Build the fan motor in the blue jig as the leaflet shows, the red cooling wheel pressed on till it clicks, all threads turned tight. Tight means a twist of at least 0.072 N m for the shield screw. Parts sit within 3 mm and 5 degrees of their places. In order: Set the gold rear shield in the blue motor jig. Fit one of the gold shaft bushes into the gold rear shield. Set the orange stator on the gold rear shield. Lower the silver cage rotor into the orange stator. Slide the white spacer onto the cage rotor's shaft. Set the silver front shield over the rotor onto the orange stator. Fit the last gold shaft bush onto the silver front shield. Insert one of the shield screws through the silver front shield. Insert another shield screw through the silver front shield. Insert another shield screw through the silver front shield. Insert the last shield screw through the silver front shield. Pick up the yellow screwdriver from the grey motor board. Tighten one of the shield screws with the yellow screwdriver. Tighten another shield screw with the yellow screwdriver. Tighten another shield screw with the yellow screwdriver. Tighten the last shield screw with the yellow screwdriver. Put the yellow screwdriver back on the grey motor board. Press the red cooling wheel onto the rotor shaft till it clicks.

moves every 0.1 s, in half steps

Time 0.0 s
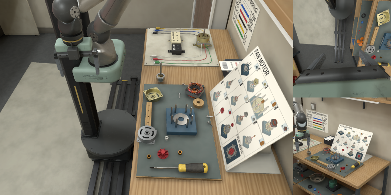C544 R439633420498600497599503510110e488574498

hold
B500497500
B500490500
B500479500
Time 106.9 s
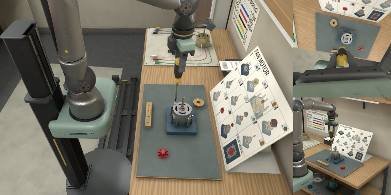C544 R526630422500600501522500403031e437555430

hold
hold
hold
hold
hold
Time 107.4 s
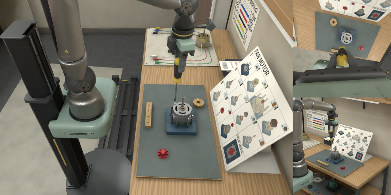C544 R526630422499600500523500403031e438555430

R500506500
R502512501499500497500
R500512500
R499508502
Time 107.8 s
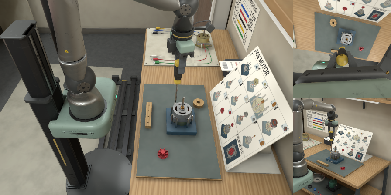C544 R526632422501600500523499403031e438555430

R500506500
R500504500500502500500
R499502502500512500500
R501500504500522500500
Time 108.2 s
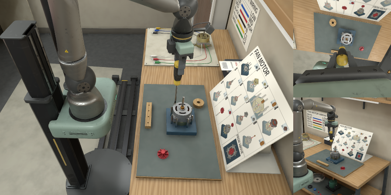C544 R526633422501600500519499402031e438555430

R501498504500530500500
R501498503500534500500
R501500503500534500500
R501502503502528501500
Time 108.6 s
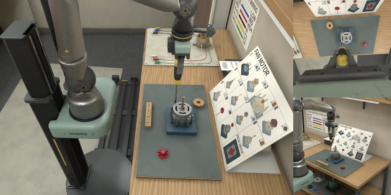C544 R526633423500600499494499400031e438555430

R499500502500504500500
R496500501500480500500
R496500499500468500500
R501500498500466500500
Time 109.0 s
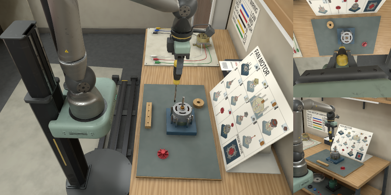C544 R526633423500600500503500400031e438555430

R502502501500468500500
R502502501500472500500
R500502500500484500500
hold
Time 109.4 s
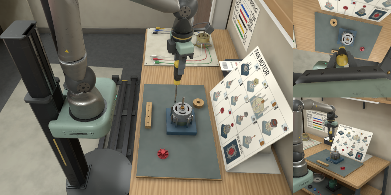C544 R526634423500600500522500403031e438555430

hold
hold
R500506500
R499512502499500502500
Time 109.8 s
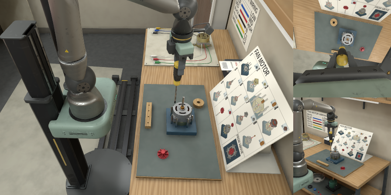C544 R526635423500600500522500403031e438555430

R499516502
R500516500
R498512499
R500510500500502500500
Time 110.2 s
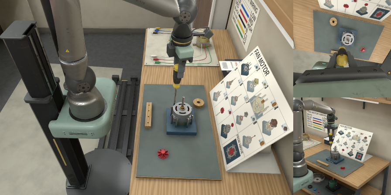C544 R526638423500600499522500403031e439555431

R500506500500518500500
R501506498500542500500
R499506497500570500500
R499506497500592500500
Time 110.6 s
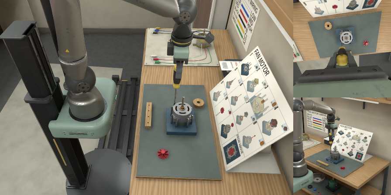C544 R526638423500600499483499402031e439555431

R499506497500602500500
R499506497500604500500
R499504497500604500500
R497504497500604500500
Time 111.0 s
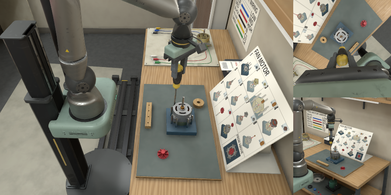C544 R526638422499600500418499443031e439555431

R496504499498606499500
R496504499498606499500
R498504499500604500500
R498504499500604500500
